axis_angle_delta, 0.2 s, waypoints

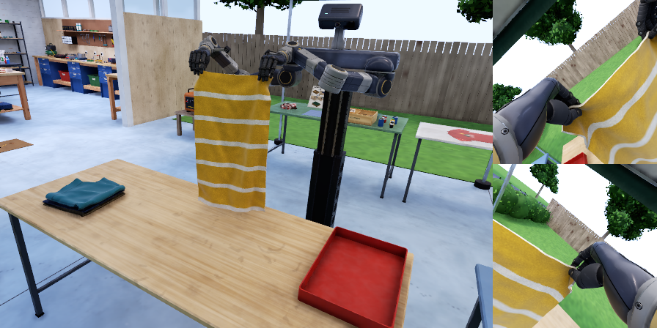R 479 -470 1478, 50 22 -84, 77 32 55, 0, tips 19 48 121, 20 59 125, 4 45 124, -12 47 122, -28 49 109. L 409 -206 1473, 54 -7 -84, -83 11 -55, 0, tips 15 -40 125, 22 -51 126, 3 -48 125, -13 -47 122, -28 -49 109. Base. Camera 1627 415 1627, -81 -45 -37, -50 87 4

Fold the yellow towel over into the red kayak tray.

right position: 0.1 -2.2 0.0; rotation: -0.54 -0.14 0.83 0.9; thumb: 0.3 3.3 -2.2; index: 0.0 -2.4 -1.1; middle: 0.2 -1.0 -0.6; ring: 0.0 0.0 0.0
left position: -0.5 -2.3 0.0; rotation: 0.15 0.76 0.63 0.7; thumb: 0.6 -4.4 -2.7; index: -0.5 2.7 -1.5; middle: 0.3 1.3 -0.7; ring: 0.0 0.0 0.0; little: 0.0 0.0 0.0
base: 0.0 0.0 0.0
